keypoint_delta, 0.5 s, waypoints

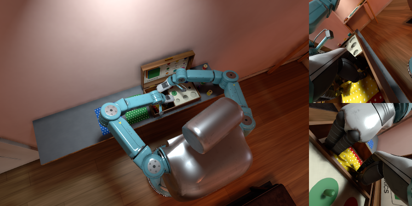R 136 1096 542, -9 97 21, -91 0 -41, 0, tips 16 38 123, 17 57 124, 7 44 66. L 182 1093 442, 0 100 0, -87 0 -50, 0, tips 15 -35 124, 17 -55 125, 6 -44 68. Base. Camera 1136, 8 92 38, 100 -9 0

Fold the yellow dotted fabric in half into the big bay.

R500500500512500506488500495t499489502i498511502m499499508 L500500500488500493513500508t500508501i499488501m500501505
